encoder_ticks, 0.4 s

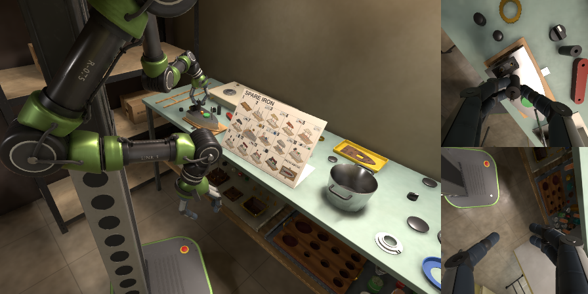R joints -3 -48 130 0 -104 1, 161 -216 152, 31 1 -95, 95 4 31, 49, tips 0 -34 146, 12 32 147, -12 32 147. L joints 59 3 87 36 -80 106, 345 553 118, -4 -1 -100, 98 -20 -4, 15, tips 0 16 145, 12 -15 147, -12 -16 147. Torso joints 827. Base. Camera 13 -731 775, 28 76 -59, 95 -31 4
2015,1500,3530,2050,863,2056,49,0,-34,146,12,32,147,-12,32,147,2725,2086,3043,2462,1142,3256,15,0,16,145,12,-15,147,-12,-16,147,827,0,0,2048

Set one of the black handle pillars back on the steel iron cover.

2014,1500,3530,2050,863,2056,50,0,-34,146,12,33,147,-12,33,147,2725,2089,3010,2466,1168,3237,1,0,9,142,12,-9,145,-12,-9,144,827,0,0,2048
